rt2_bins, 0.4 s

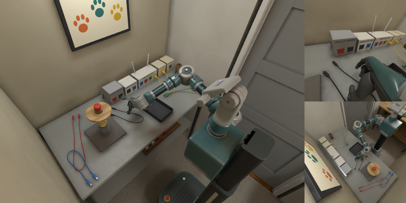R 622 48 61, 29 34 -90, 72 -70 -3, 37, tips 16 13 111, 15 88 124, 6 44 74, -10 40 66, -22 39 60. Base. Camera -37 488 961, 48 -49 -73, -70 -71 2

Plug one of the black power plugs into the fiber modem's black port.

0 182 149 124 141 112 100 206 129 134 128 130 115 121 128 128 128 128 128 128 128 128 128 128 128 128
